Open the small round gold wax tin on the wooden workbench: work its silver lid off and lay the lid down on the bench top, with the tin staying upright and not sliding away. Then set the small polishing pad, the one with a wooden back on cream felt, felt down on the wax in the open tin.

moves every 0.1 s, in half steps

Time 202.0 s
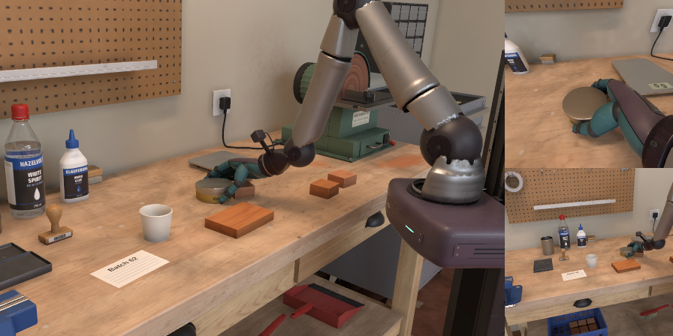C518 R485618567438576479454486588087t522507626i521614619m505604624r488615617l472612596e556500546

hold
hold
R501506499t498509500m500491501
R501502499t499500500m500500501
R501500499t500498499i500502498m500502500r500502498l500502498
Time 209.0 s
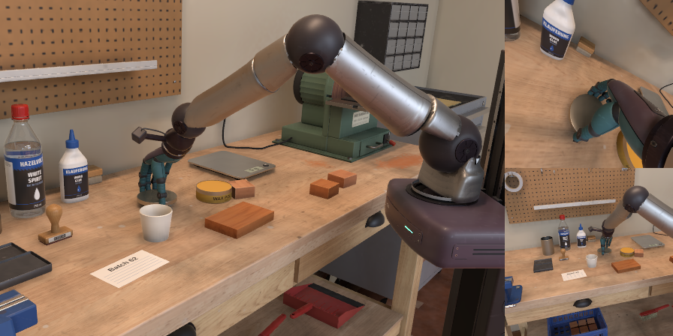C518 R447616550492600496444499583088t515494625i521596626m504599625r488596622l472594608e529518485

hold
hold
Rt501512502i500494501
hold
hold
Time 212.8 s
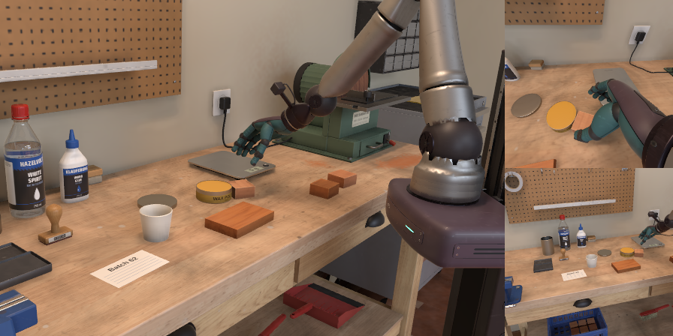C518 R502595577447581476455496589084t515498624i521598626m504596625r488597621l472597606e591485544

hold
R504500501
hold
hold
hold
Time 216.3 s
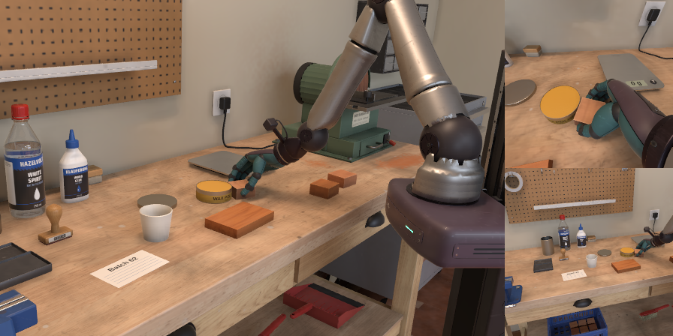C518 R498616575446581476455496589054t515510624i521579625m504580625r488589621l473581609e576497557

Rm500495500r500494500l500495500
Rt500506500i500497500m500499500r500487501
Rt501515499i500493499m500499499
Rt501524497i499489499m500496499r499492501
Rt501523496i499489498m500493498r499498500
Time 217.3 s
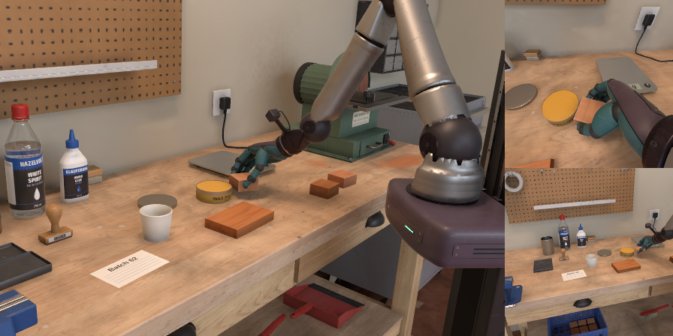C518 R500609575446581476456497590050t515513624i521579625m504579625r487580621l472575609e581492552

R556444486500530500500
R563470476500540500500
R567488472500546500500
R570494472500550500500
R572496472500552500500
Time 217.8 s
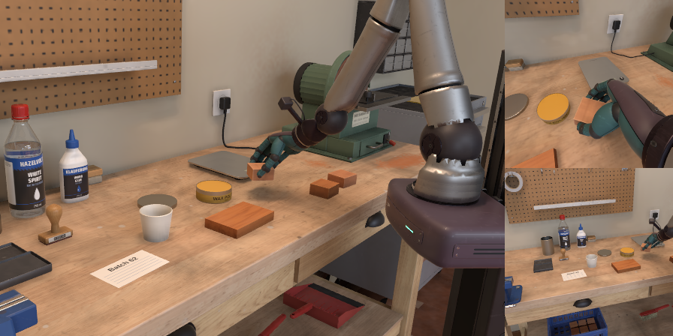C518 R511602572442581490479497598050t515513624i521579625m504579625r487580621l472575609e582483535

R572498472500552500500
R574500470501552499500
R572500472501552499500
R571500470501552499500
R571500470500552500500
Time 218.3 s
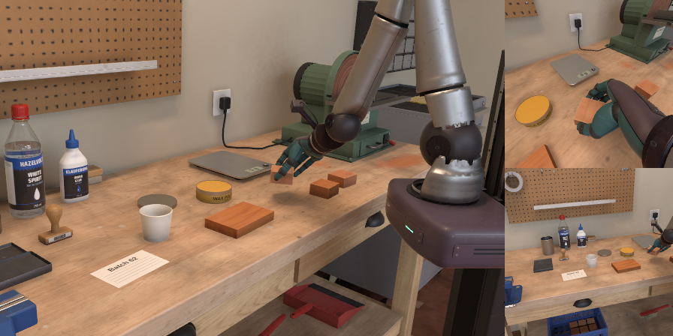C518 R524602567442581510513497599050t515513624i521579625m504579625r487580621l472574609e580480524

R571500470500552500500
R567510472499548499500
R558524475500542497500
R545546481499532499500
R526564489e407548556
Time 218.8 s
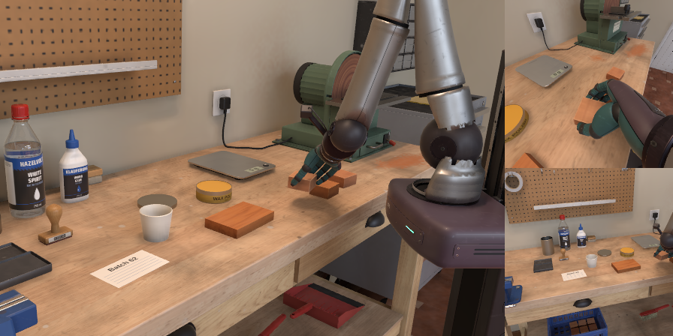C518 R536604563448581527542497591050t515513624i521579625m504579625r487580621l472574609e575481522

R515570495500510500500e404558563
R507562498
R503546500t500522496
hold
hold
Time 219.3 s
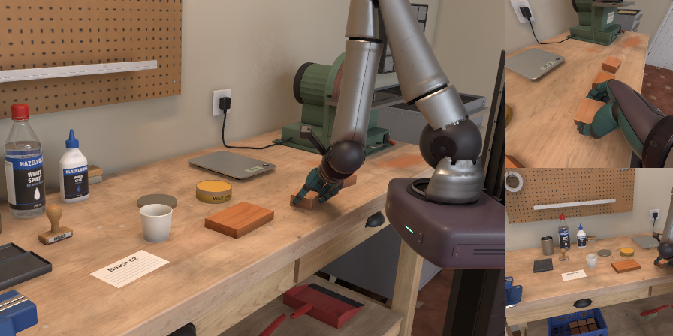C518 R538615562449581530546497589050t515513624i521579625m504579625r487580621l472574609e560490531

hold
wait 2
Rt500511499i500493499m500496499r500500501
Rt500501500i500500501m500499500r499500500
Rt500498500i500502500m500502500r500502500l500502500
Rt500496500i500504500m500504500r500505500l500505500
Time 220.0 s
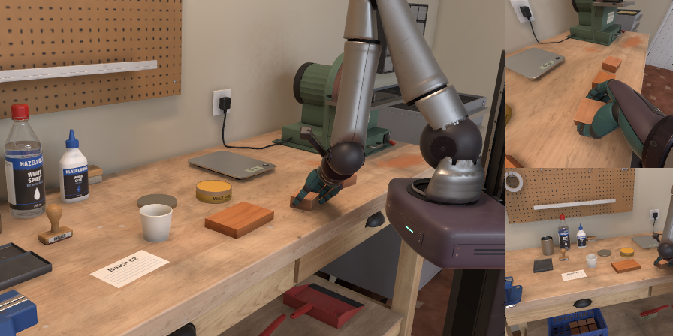C518 R538616562449581530546496589054t514511624i521580626m504580625r488580621l472575609e560490531

Rt500491500i500511500m500511500r500511500l499514500
Rt501486500i500516500m500516500r500515500l500519498
Rt501489500m500512500r499516499l501514497
Rt500495500r499514499
Rt500499500i500501500r500504500l500504499
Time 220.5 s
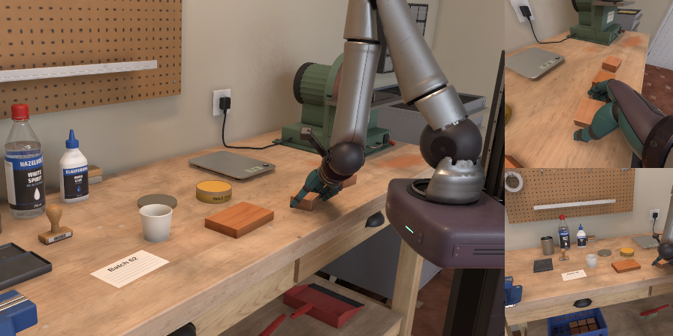C518 R538616562449581530546497589084t515497624i521596626m504596626r487600621l473595607e560490531

Rr500497501
hold
hold
Rr500498500
hold
R501500501
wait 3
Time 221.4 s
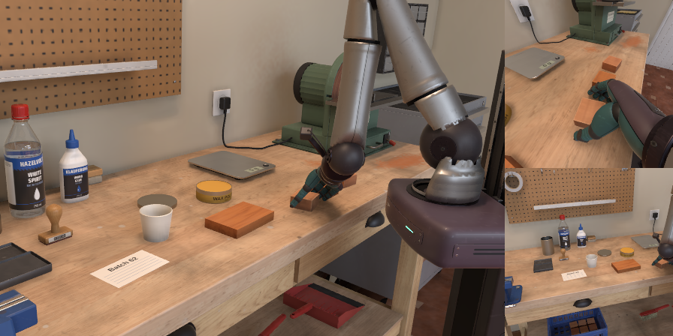C518 R538616562449581530546497589084t515497624i521596626m504596626r488597621l472596607e560490531

R497468503
R489438506500498500500
R475424510504488496500
R461432510509476490500
R447452514515464487500
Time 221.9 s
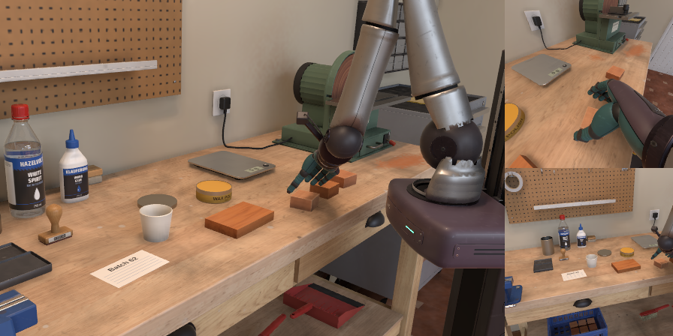C518 R534606564450582528540493591084t515497624i521596626m504596626r488597621l472596607e571483524

R436466517518458484500
R433474517519456482500
R430478517519454482500
R431478516519454482500
R433480517519454482500
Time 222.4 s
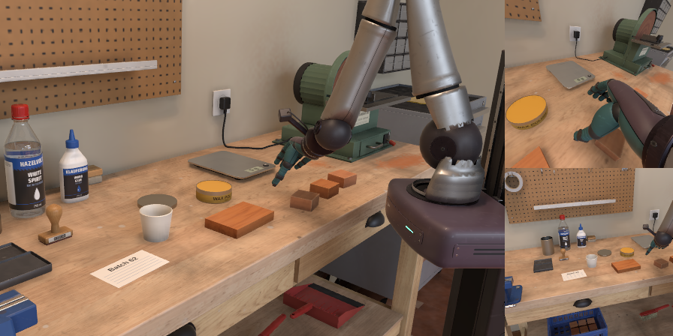C518 R521601567452584524510479597084t515497624i521596626m504596626r488597621l472596607e573482523

R433478517519454482500
R431480516519454482500
R431478516519454482500
R431478516519452482500
R431478516519452482500
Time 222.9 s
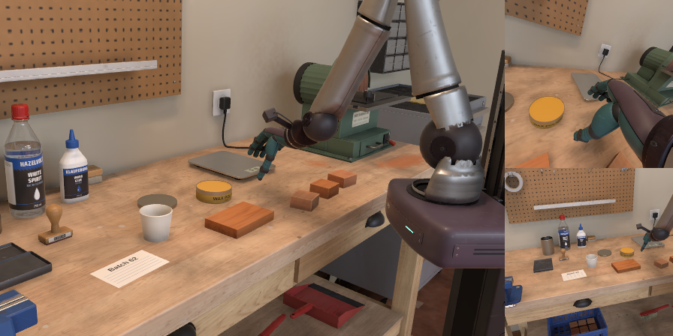C518 R507597570456587520477467592084t515497624i521596626m504596626r488597621l472596607e573482524

R433478517519454482500
R431478518519454482500
R431478518519454482500
R431478516519454482500
R431480516519454482500
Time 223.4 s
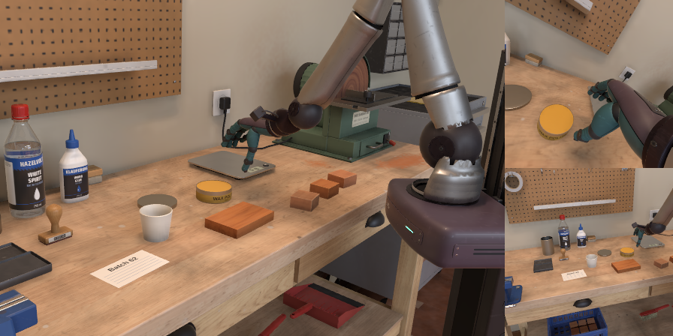C518 R494593573461590518446462575084t515497624i521596626m504596626r488597621l472596607e573483525

R431480516519454482500e498508528
R431480516519454482500
R431480516519454482500
R428482516519454482500
R427488514525456485500
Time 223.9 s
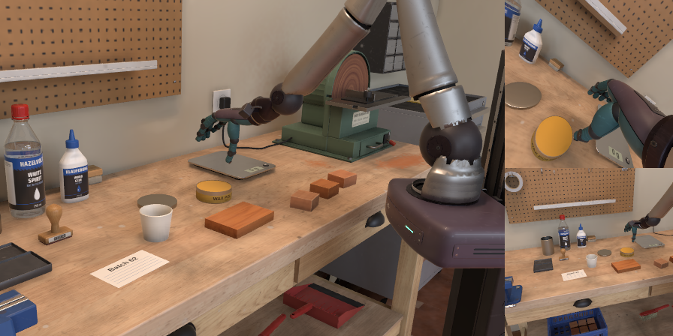C518 R480590576467593518422462550084t515497624i521596626m504596625r488597621l472596607e572485531

R423494513529458489500
R421500512534460493500
R417504510535462494500
R415506509537462496500
R414506511537462496500
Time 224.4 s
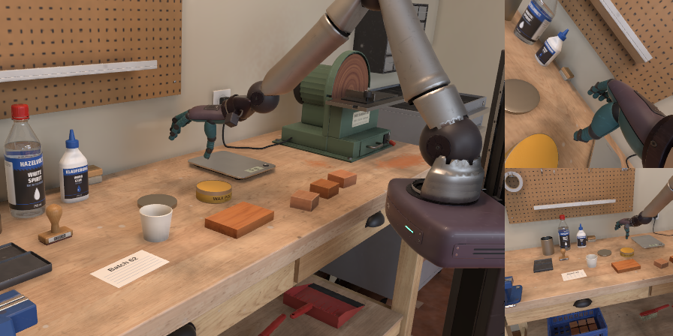C518 R464591578466589530410460519084t515497624i521596626m504596626r488597621l472596607e565490538

R415506509537462496500
R417506510538462494500
R417506510538462494500
R417508510538462494500
R416508512537462496500
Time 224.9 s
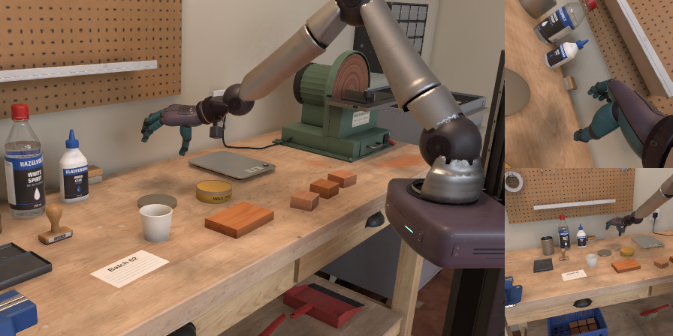C518 R447592581460582542408463485084t515497624i521596626m504596626r488597621l472596607e557499545

R416508512537462496500
R416508512537462496500
R418508512537462496500
R421508509535462494500
R424508512534464496500
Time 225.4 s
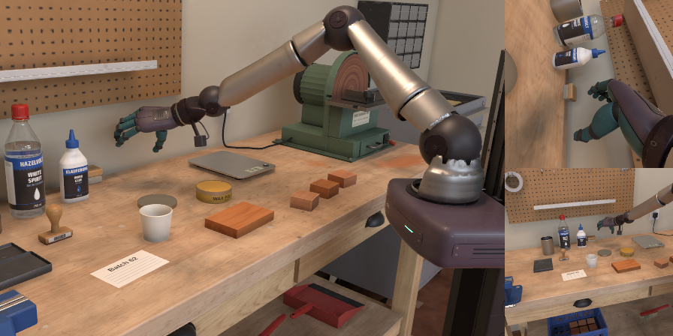C518 R430594583452573549415474454084t515497624i521596626m504596626r488597621l472596607e553513558

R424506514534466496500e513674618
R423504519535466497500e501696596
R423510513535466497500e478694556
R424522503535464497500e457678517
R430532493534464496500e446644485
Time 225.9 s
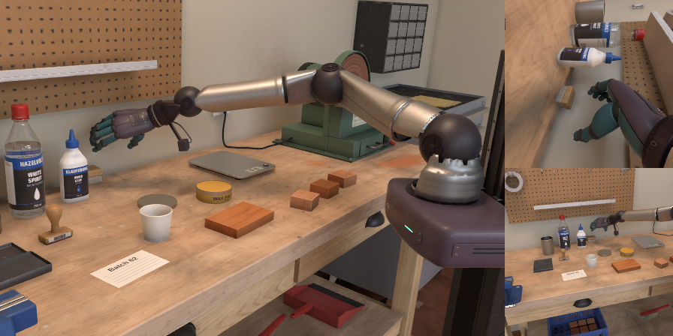C518 R414596585442563552427490432084t515497624i521596626m504596626r488597621l472596607e551547575

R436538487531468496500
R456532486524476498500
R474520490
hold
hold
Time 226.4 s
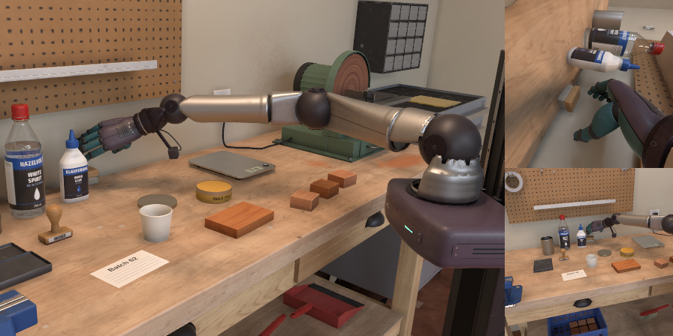C518 R407601583437557552436500423084t515497624i521596626m504596626r488597621l472596607e543562570

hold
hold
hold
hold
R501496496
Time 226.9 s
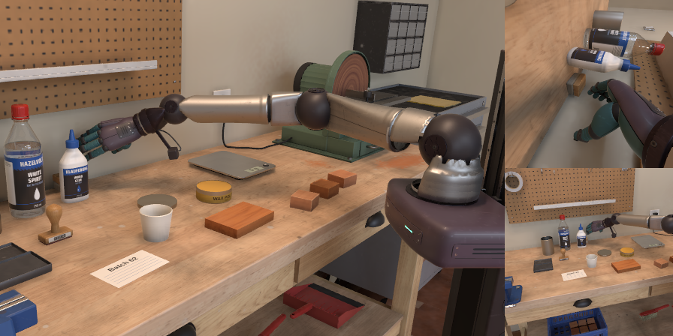C518 R407601583437557552437500423084t515497624i521596626m504596626r488597621l472596607e543562570

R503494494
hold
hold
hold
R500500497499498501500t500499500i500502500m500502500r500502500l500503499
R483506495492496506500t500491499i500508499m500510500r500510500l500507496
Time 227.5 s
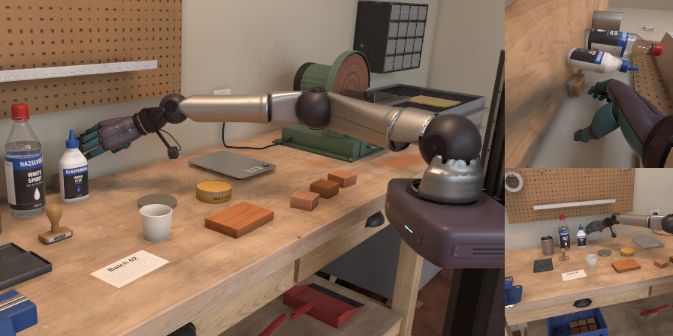C518 R407601583437557552437500423085t515497624i521597626m504597626r488597621l472597606e543561570

R464518494484492512500l500508496
R452532493481492515500i500505499
R452544493479492516500
R466550493
R481546491
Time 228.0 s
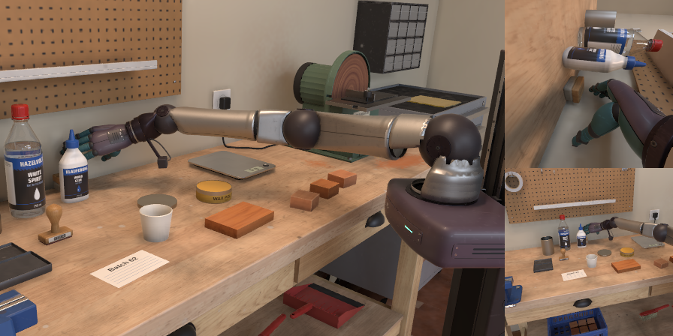C518 R398606582430557542441486420096t515488623i521605624m504606626r488606621l472604602e535574560

R494534492
hold
hold
R501500499
hold
